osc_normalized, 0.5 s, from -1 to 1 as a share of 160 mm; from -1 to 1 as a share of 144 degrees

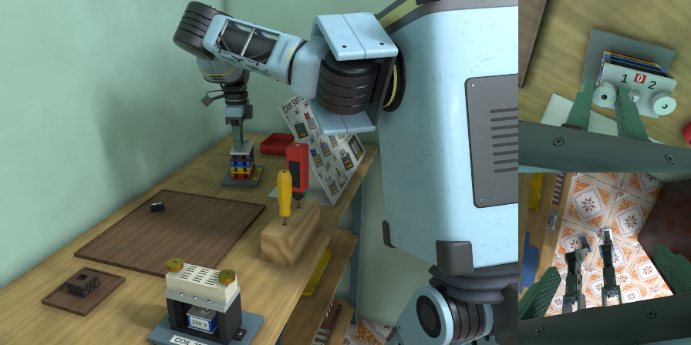R 330 -157 301, 0 0 -100, 0 -100 0, 110. L 526 392 127, -2 1 -100, 95 -31 -3, 26. Base. Camera -723 545 572, 91 -15 -39, -18 -98 -4

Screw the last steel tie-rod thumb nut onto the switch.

[0.000, 0.000, 0.000, 0.000, 0.000, 0.000, -1.00, 0.002, 0.001, -0.055, 0.000, 0.000, 0.000, 0.58, 0.000, 0.000, 0.000]
